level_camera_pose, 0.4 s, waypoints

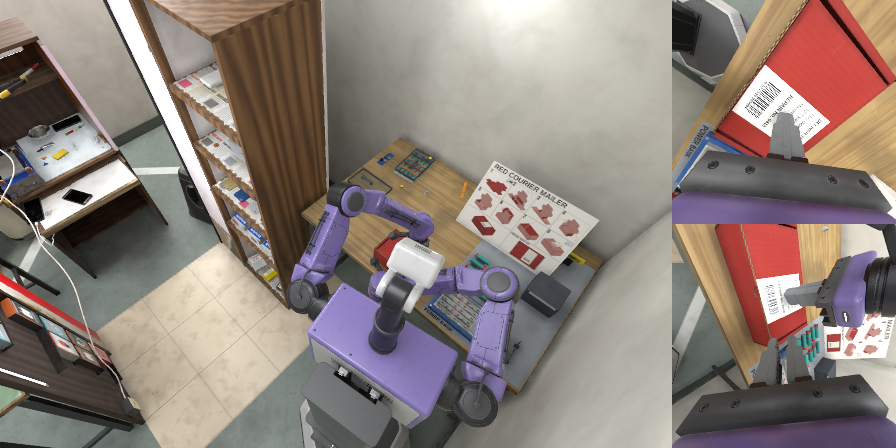R 252 1158 598, 53 65 54, 46 -76 46, 13. L 291 1211 707, 1 100 0, 26 -1 96, 0. Base. Camera 1442, 0 82 58, 100 0 0
R563789400553565554546424546013 L573803427501600500526499596000 B500500500

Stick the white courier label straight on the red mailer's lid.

R573786393554565553546424546013 L571802425500600500526500596000
